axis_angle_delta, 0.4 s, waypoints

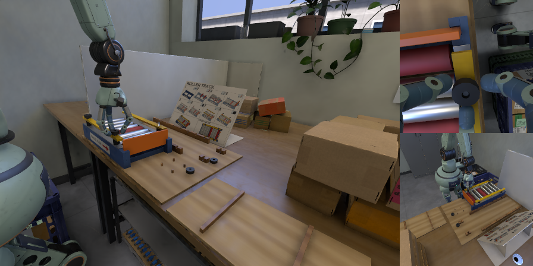R 275 43 878, -1 0 -100, -79 62 1, 35, tips 0 -26 146, 22 13 146, -22 13 147. Base. Camera 15 -581 1108, 71 62 -34, 67 -74 6

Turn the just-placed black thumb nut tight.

position: 0.0 0.0 0.0; rotation: 0.01 0.00 1.00 35.1; gripper: 2.3; thumb: 0.0 0.6 0.0; index: -0.5 -0.3 0.0; middle: 0.6 -0.4 -0.1
base: 0.0 0.0 0.0
